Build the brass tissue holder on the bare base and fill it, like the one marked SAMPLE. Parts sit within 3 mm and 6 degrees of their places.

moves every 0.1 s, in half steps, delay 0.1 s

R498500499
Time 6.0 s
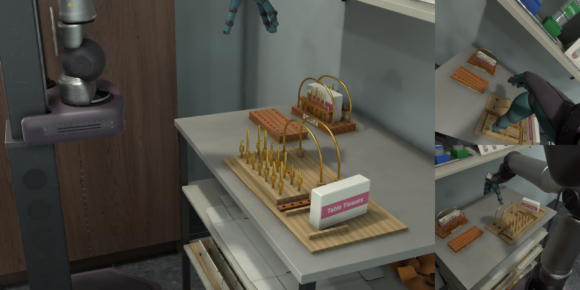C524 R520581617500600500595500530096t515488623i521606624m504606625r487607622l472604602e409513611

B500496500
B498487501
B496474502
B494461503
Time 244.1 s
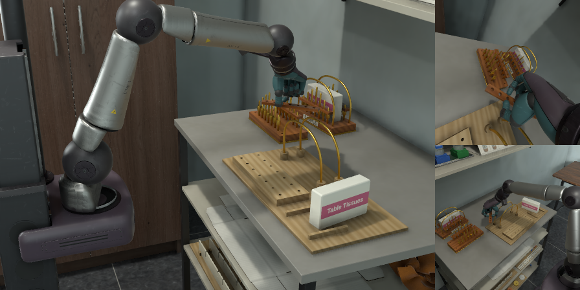C524 R545634614499600500540500592006t518532607i518560609m506545563r490542556l478542551e459562550

R532586517502458501500
R524614511502468501500
R514628508502480501500
R505620504500490500500
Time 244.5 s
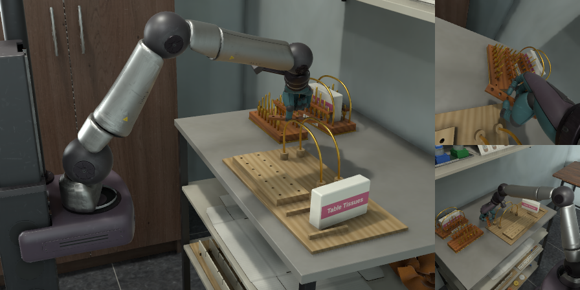C524 R551647617498600500519500598006t518532607i518560609m506545563r490542556l478542551e473570550

R499600502
R498570499
R498544499t501504498i501494497
R498524499t500502499i500498499
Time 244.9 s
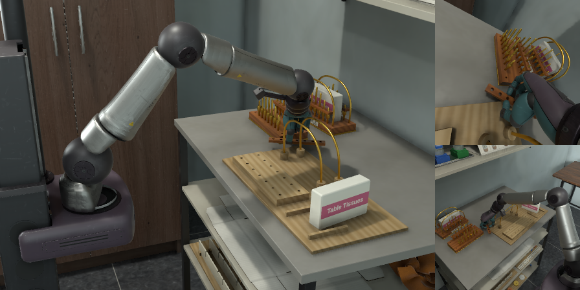C524 R551663617498600500516501599006t518532607i518560609m506545563r490542556l478542551e480575550

R498512499t500499500i500501500
Rt500496501i500503500
Rt500494501i500506500
Rt499492501i499509499m500499505r500500503l501498502
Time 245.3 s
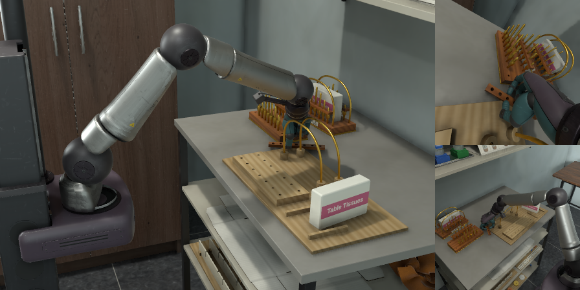C524 R551665618498600500516501599009t518529607i518562609m506545563r490542556l478542551e481576550

Rt499497499i499506499m500498507r500499504l500499503
Rm500498507r500498507l500498506
Rm500500506
Rm500500504r500500504l500500503
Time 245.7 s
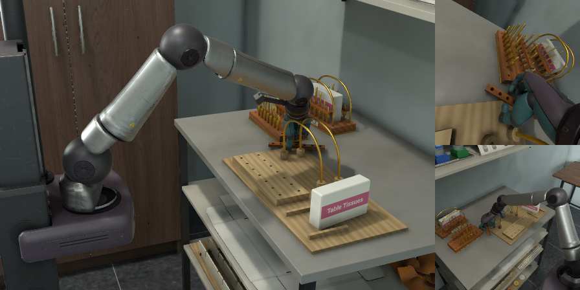C524 R551665617498600500516501599016t517525607i517569608m506543570r490541562l478540556e481576550

Ri500499500m500500503r500500502l501500502
R498496499m500500502r500500502
R498486499
R498474499l500500501
R498460499
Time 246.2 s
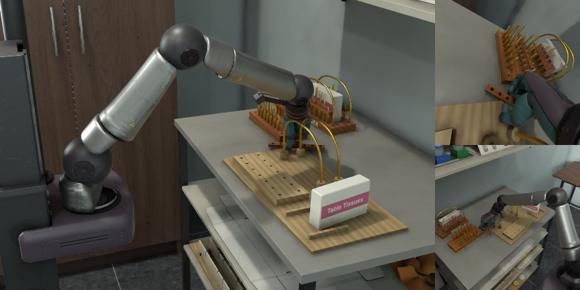C524 R551665617498600500516501599016t517525606i517568608m506543574r490540565l479539559e481576550

R498454499
R500460497
R498474499
hold
